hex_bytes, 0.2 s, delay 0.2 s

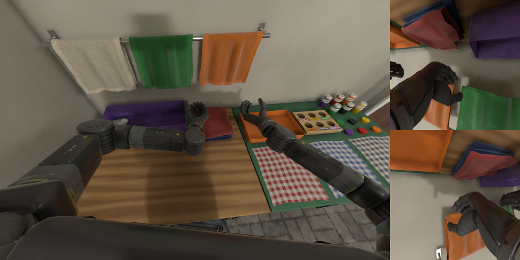R 272 418 473, 17 -28 94, -60 73 33, 35, tips 15 22 124, 21 72 125, 4 71 125, -13 72 122, -28 75 110. L -23 419 460, -33 -27 90, -54 -73 -42, 35, tips 15 -22 124, 21 -71 125, 4 -72 125, -12 -73 121, -27 -75 109. Base. Head 5 52. Camera 1419, 0 80 60, 100 0 0

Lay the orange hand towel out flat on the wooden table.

7CF83E87A8866ED717A3180080080080080080080080080080080080080080080077D7AB8317736FD8F1A2B800800800800800800800800800800800800800800800800800800800800
